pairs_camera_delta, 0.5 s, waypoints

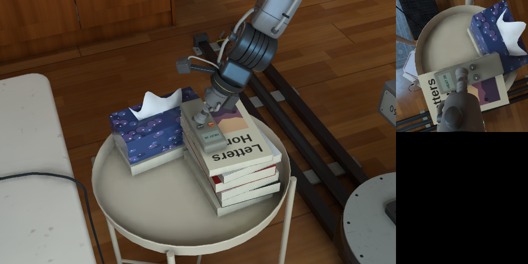R 2 -26 1023, -48 64 60, -24 -75 62, 40. Camera 1347, -3 -74 -67

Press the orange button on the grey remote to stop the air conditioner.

position x=+13 y=+11 z=+17
